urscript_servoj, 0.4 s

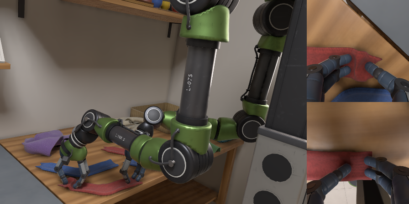R joints -39 -4 97 33 -68 123, 356 71 17, 0 0 -100, 0 -100 0, 22, tips 0 -20 145, 12 19 146, -12 19 146. L joints 0 -10 102 -24 -60 -140, 457 260 17, 0 0 -100, 83 56 0, 23, tips 0 21 145, 12 -19 146, -12 -19 146. Torso joints 697. Base. Camera -266 745 533, 63 -74 -23, -74 -66 13
servoj([-0.6769, -0.0765, 1.6925, 0.5681, -1.1913, 2.1475]) # right
rq_move(211) # right
set_thumb([0.000, -0.020, 0.145]) # right
set_index([0.012, 0.019, 0.146]) # right
set_middle([-0.012, 0.019, 0.146]) # right
servoj([-0.0007, -0.1678, 1.7817, -0.4273, -1.0466, -2.4387]) # left
rq_move(209) # left
set_thumb([0.000, 0.021, 0.145]) # left
set_index([0.012, -0.019, 0.146]) # left
set_middle([-0.012, -0.019, 0.146]) # left
set_torso([0.697])
set_base([0.000, 0.000, 0.0000])

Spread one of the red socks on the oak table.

servoj([-0.6757, -0.0775, 1.6862, 0.5692, -1.1896, 2.1444]) # right
rq_move(219) # right
set_thumb([0.000, -0.016, 0.144]) # right
set_index([0.012, 0.016, 0.146]) # right
set_middle([-0.012, 0.016, 0.146]) # right
servoj([-0.0002, -0.1690, 1.7764, -0.4268, -1.0442, -2.4373]) # left
rq_move(236) # left
set_thumb([0.000, 0.013, 0.143]) # left
set_index([0.012, -0.013, 0.145]) # left
set_middle([-0.012, -0.013, 0.145]) # left
set_base([0.000, 0.000, -0.0002])
